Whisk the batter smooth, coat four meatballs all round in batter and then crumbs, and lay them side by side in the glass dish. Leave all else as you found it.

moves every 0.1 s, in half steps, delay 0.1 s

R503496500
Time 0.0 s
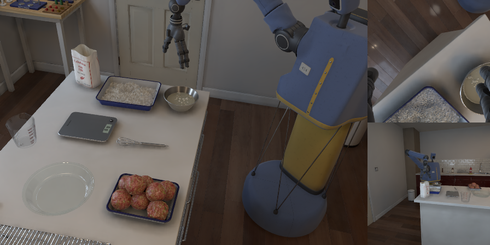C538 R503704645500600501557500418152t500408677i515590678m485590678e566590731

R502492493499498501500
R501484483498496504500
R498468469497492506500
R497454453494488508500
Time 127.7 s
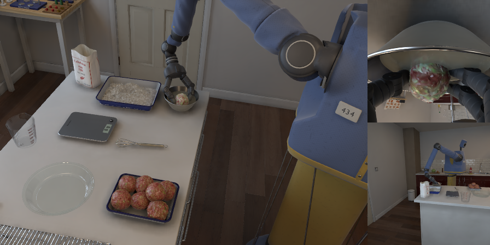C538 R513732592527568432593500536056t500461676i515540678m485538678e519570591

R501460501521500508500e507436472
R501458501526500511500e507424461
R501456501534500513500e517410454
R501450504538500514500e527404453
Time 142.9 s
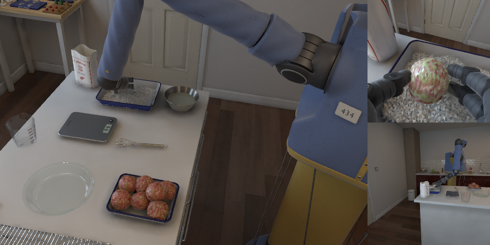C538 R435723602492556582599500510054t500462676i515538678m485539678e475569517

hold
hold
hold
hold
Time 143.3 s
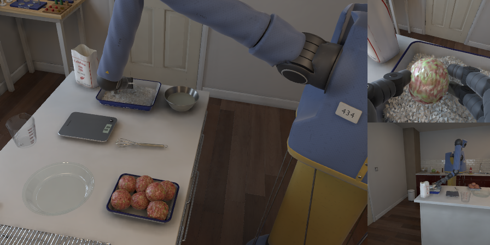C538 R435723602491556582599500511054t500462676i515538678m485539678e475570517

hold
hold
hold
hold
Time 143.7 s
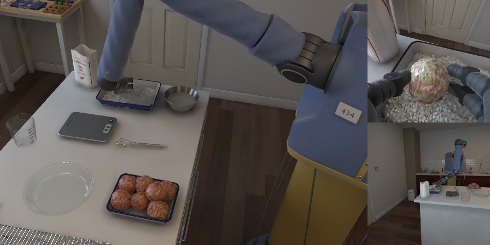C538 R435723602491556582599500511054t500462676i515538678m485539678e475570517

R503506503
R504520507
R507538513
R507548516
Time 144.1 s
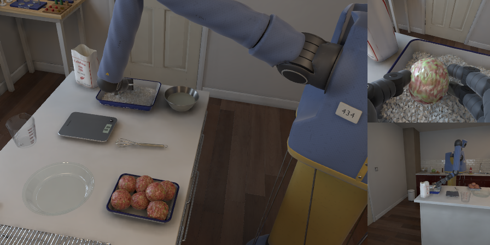C538 R435727604491556582599500511054t500462676i515538678m485539678e474574519

R508542512494500500500
R510528502486500499500e502512520
R514510492473500498500e511474506
R515498486463498496500e522448512
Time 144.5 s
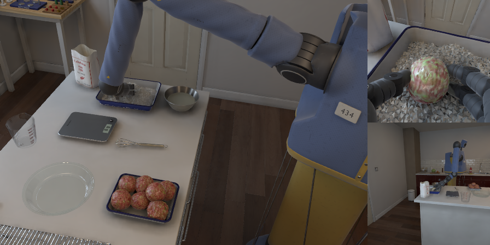C538 R437735605492564577599500510054t500462676i515538678m485539678e474575522

R516492485455498496500
R517492489452500495500i500497500
R516492493452500495500
R516494496451500494500
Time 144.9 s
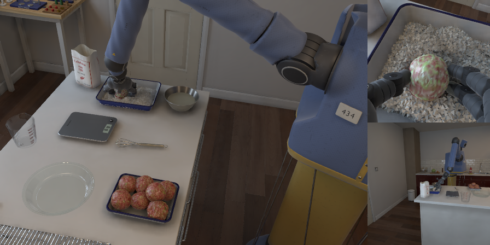C538 R440734601494585552599500511053t500462676i515538678m485539678e483560530

R517494498447500492500
R517492501445500494500
R515492508446500495500
R515496510448500494500
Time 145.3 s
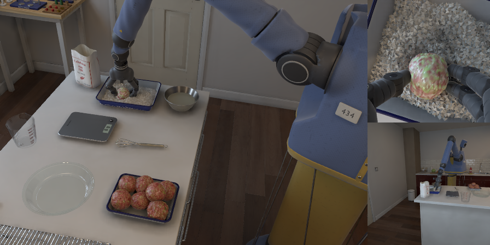C538 R442734601498599517599500510053t500462676i515538678m485538678e492554545

R514500512452500495500
R511500515459500497500
R511500515465500497500
R509500513468500495500
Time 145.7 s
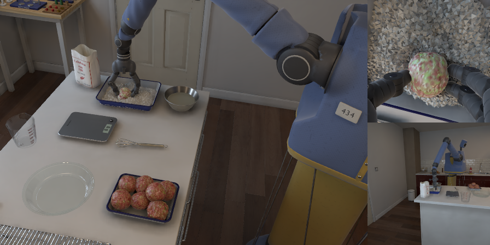C538 R444734602501599486599501511053t500462676i515538678m485537678e498560561

R509500513469500496500
R508502512475500496500
R507502510482500498500
R504502507485500498500
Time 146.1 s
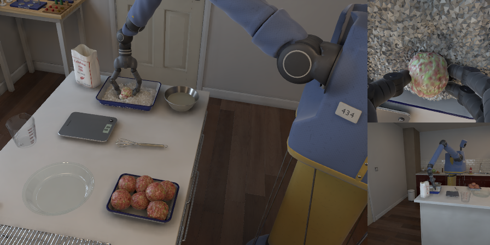C538 R446734604503595468599500511053t500462676i515538678m485537678e502568572

R504500507485502498500
R505502509485502498500
R504502510485500498500
R503502509485500498500
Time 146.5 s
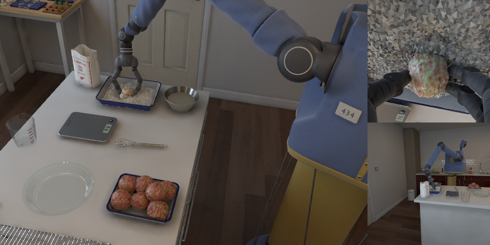C538 R446734606504590457599501511053t500462676i515538678m485537678e506575581

R504500507486502497500
R504500507486502497500
R504500507487500498500
R503502506487500498500
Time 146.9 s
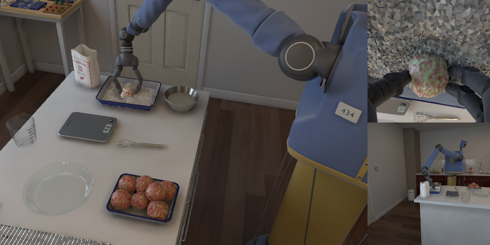C538 R447734608506585448599500511053t500463676i515538678m485537678e511583589

R503500506489500500500
R501500507490502498500
R501498507489502497500
R503500506487500498500
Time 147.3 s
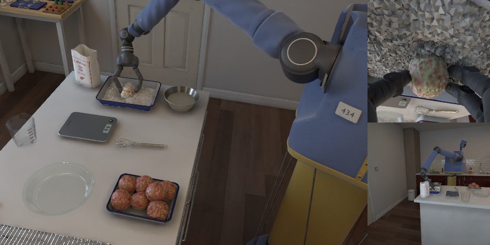C538 R447734610506580441599500511053t500463676i515538678m485537678e516591596

R505500506489500500500
R505498506490500498500
R503498506490500498500
R503500506487500498500
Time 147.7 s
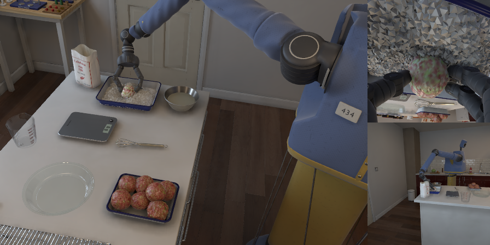C538 R447735611507575434599500511053t500463676i515538678m485537678e522599603

R504500507487500498500
R505500509487500498500e527570526
R504498507487500498500e525562521
Re511544512
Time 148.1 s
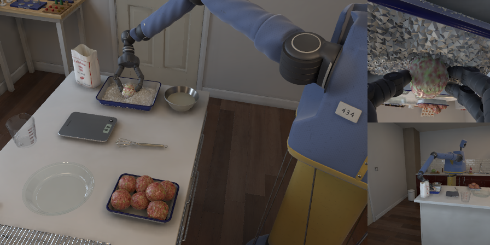C538 R448735614508567426599500511053t500463676i515538678m485537678e529609609

R503496497
hold
hold
hold
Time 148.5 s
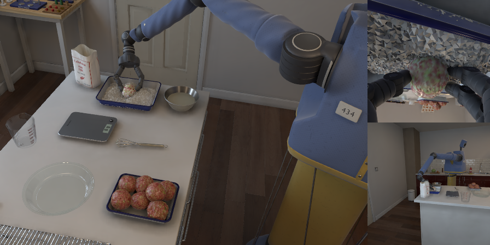C538 R448735614508567426599500511053t500463676i515538678m485537678e529610609

hold
hold
hold
Rt500498500i500503500m500504500
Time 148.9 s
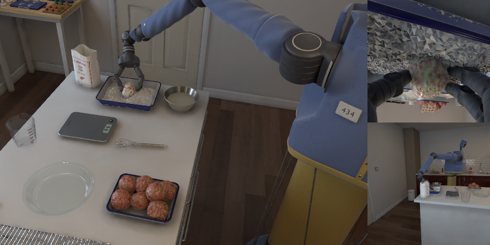C538 R448735614508567426599500511053t500463676i515538678m485537678e529610609

R502494496t500485501i500514500m500515501
R502492496t500476501i500523500m500523501
R503492497t500477500i500521500m500521500
R503492497
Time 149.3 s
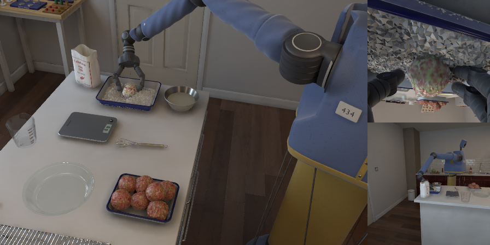C538 R448734614508567426599500511092t500442677i515557679m485557679e530609609

R502490496508504500500
R503490494515506502500
R504490493517508501500
R503490494517508501500e488456484
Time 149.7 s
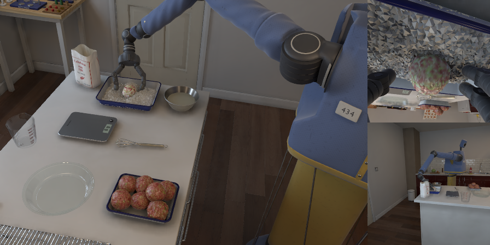C538 R448733613505573432600500507103t500436676i515562678m485562678e527599606

R502488496517508501500
R503488494518508502500
R503490494520508501500e480458475
R502490496518508499500e483460472
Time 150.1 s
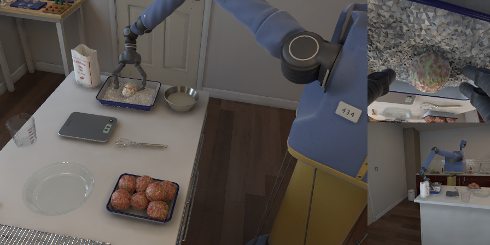C538 R448732613501581442600500501103t500436676i515562678m485562678e525585601

R500490494518508499500e481466474
R503490494518508499500e477466469
R503490494520508501500e474466467
R502490496520508501500e477470469
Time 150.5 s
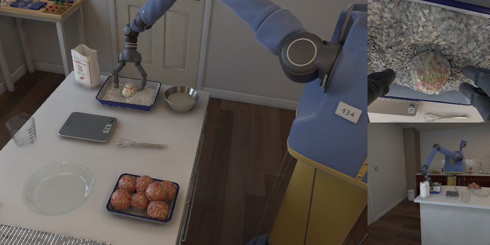C538 R448731613498589454600500495103t500436676i515562678m485562678e521573594

R502490493520510498500
R500488494524510497500
R500488494527512497500
R502488493527512497500
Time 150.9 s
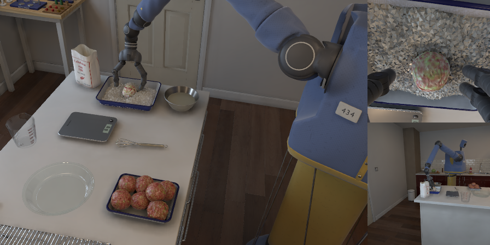C538 R448729613496595470599500487103t500436676i515562678m485562678e517563585

R502488493528512495500
R500488494528512495500
R502488493530512494500
R502490493533514491500
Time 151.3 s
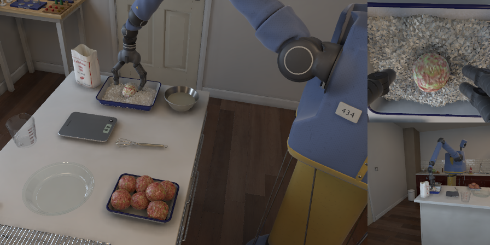C538 R448727612498600491598500478103t500436676i515562678m485562678e512554574

R500492492537516490500
R500492492540518487500
R500492492540518487500
R499496493540518484500
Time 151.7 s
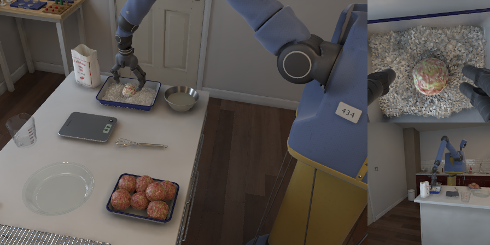C538 R448726612507598518594500466103t500436676i515562678m485562678e503551560

R499500493539518483500
R499502493539518483500
R500502494536516483500
R500500497532514484500
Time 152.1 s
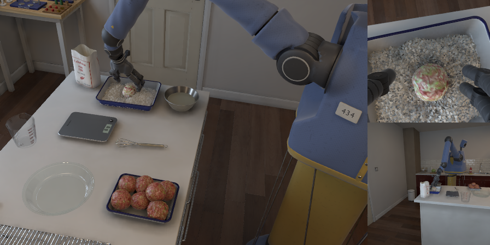C538 R448726611522588542589500455103t500436676i515562678m485562678e491559548

R500500497526512484500
R501500499523512487500
R503500497523512487500
R501500499522510485500
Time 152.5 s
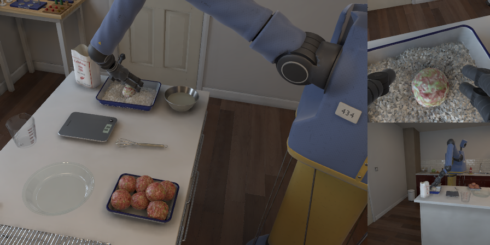C538 R447726611534576555585500447103t500436676i515562678m485562678e483570542

R501502499522510485500
R501500499520510487500
R503500500517510489500
R503500500515508489500
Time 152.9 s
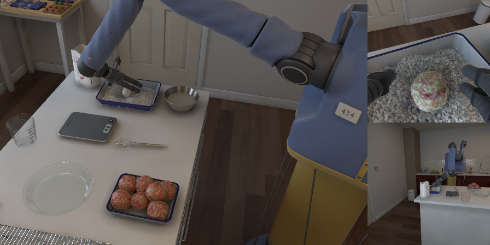C538 R447727610546564562580500441103t500436676i515562678m485562678e476583538

R503500500513506491500
R503498500513506491500
hold
hold
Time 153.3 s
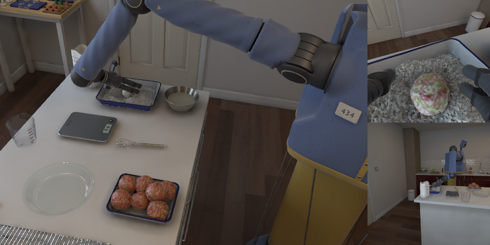C538 R447727611552556564578500437103t500436676i515562678m485562678e473593535

hold
hold
hold
hold
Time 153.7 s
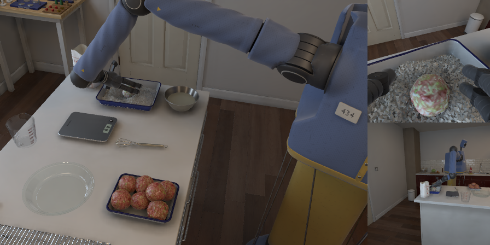C538 R447727610552556564578500437103t500436676i515562678m485562678e473593535

hold
R504506493t500511500i500493500m500492500
R503516486t500516500i500489500m500488500
R503528489t500514500i500489500m500488500
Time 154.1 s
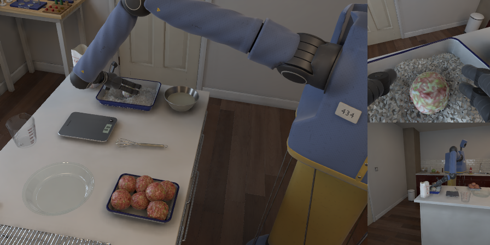C538 R447729609552556565578500437090t500445677i515557678m485556678e473595535

R503536494t500506500i500488500m500488500e490556498
R504534499t500503500i500488500m500488500
R503524500t500510500i500488500m500488500
R504510499t500511500i500488500m500488500
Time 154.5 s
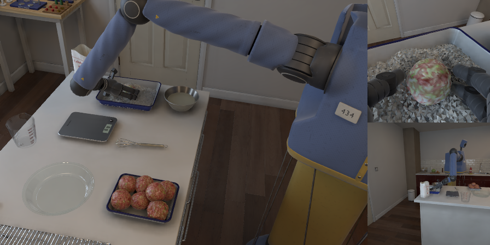C538 R447736608552556565578500437068t500453677i515543678m485543678e472602535

Rt500512500i500490500m500495500
Rt500501500i500494500m500495500
Rt500499500i500494500m500494500
hold
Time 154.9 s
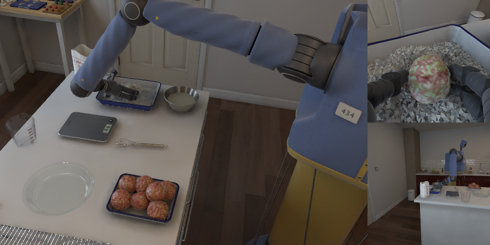C538 R447737608552556565578500437060t500456677i515538679m485539679e472602535

Ri500495499
Rt500505499i500497499m500498499
Rt500507499i500497499m500497499
Ri500497499
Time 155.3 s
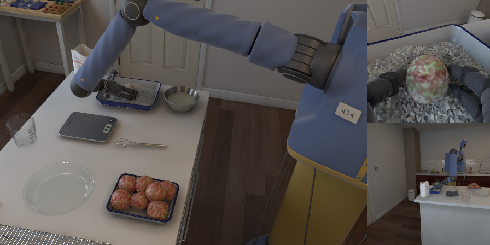C538 R447737608552556564578500437059t500456677i515537678m485537678e472602535

Rm500497499
R504496499494502505500i500496499e501500504
R504494496488504511500e505478509
R504492493485506514500e508464506
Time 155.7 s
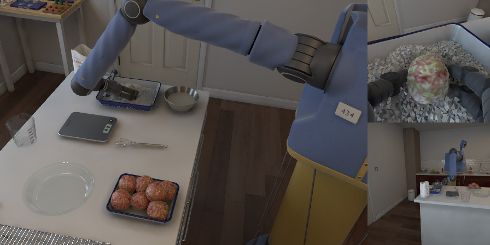C538 R447737608551560561577500436057t500457677i515536678m485537678e473598536

R506492492484506515500e510462507
R505492490484506515500e511462509
R506494492484506515500e514464515
R504494493482506516500e514466517
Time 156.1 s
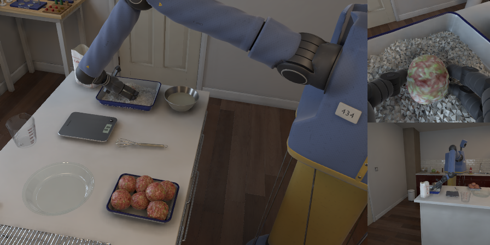C538 R447736606547572552574501433057t500457677i515536678m485537678e476586538

R506494495481506518500e516462518
R506492495479508519500e521458519
R507492493477508522500e526454525
R509494492476508525500e530454529
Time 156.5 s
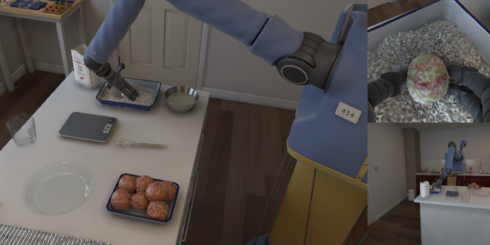C538 R448736604539584538570500429057t500457677i515536678m485537678e481574541

R510492493475510526500e533454532
R512492495471512533500e537452537
R514494495466514537500e541454541
R519494494465514541500e542464545
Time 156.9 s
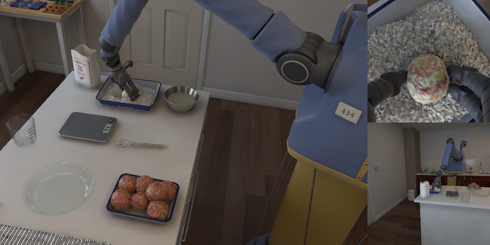C538 R449736602521596518564501423057t500457677i515536678m485537678e489560547

R521494494464516544500e538478547
R523496498466516548500e528494545
R524496499467516550500e515516543
R525498501467516550500e503540541
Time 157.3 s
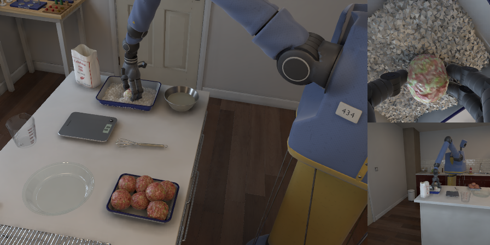C538 R452735601488599494554501416057t500457677i515535678m485537678e496555554

R528500501468516551500e491564544
R531502504470516553500e496580561
R532502505471516554500
R532504505474516554500
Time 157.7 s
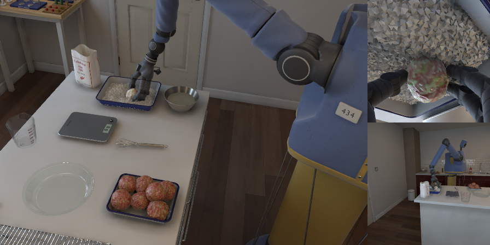C538 R457735601452585478543500410057t500457677i515535678m485537678e497567565

R528504507480512546500
R520504504486508535500e500596550
R510502499492504521500e500568533
Re498540515
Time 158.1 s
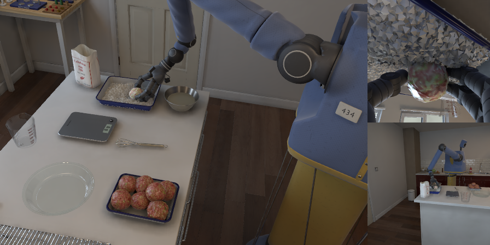C538 R460735602431568473536500407056t500457677i515536678m485537678e498583575

R501500499
hold
hold
hold
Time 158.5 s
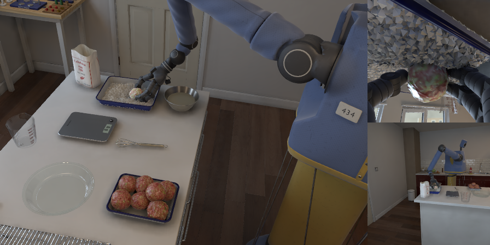C538 R460736602431567473536500407056t500457677i515536678m485537678e498584575

hold
hold
hold
hold
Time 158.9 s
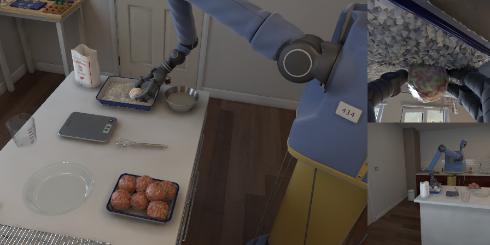C538 R460736602431567473536500407056t500457677i515536678m485537678e498584575

Rt500502500i500499500m500499500
R503496497t500493500i500510501m500510501
R503494497t500483500i500522500m500521500
R501492499t500480500i500525500m500524500
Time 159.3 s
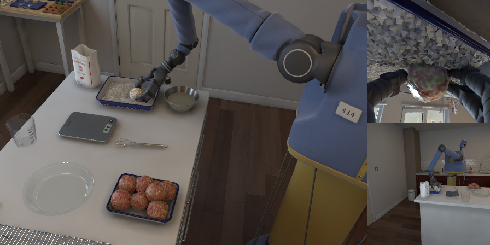C538 R460735602431567473536500407070t500451677i515544679m485545679e498584575

R501492499
R501492499500500497500
R499488499505492487500
R497484500512484475500
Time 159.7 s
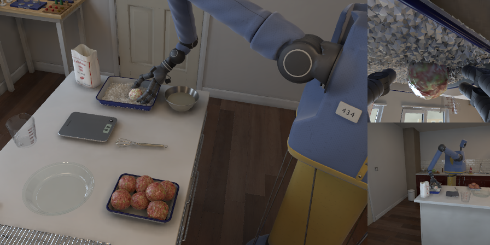C538 R460734602434570473538500408103t500436677i515562678m485562678e498580574

R496480498518476464500e504416461
R496478496524472456500e503410448
R493476496527470453500e506414448
R493476496531470454500e512420454
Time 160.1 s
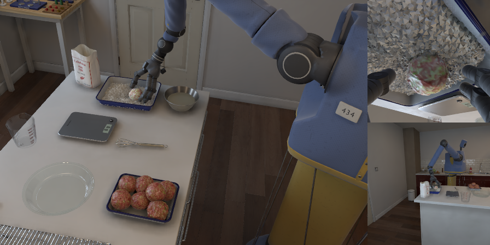C538 R460732601462589475555501417103t500436677i515562678m485562678e500561565

R493476496536470456500e510432455
R493478496538468453500e502448452
R493480493541468456500e488468449
R493484493545470461500e476486448
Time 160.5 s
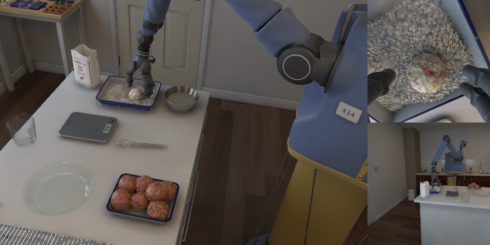C538 R460728601495600495573501432103t500436677i515562678m485562678e502547554

R496490493545470463500e468506451
R496492490548468466500e459524456
R497498491551468469500e453542464
R500500492552468471500e450560478
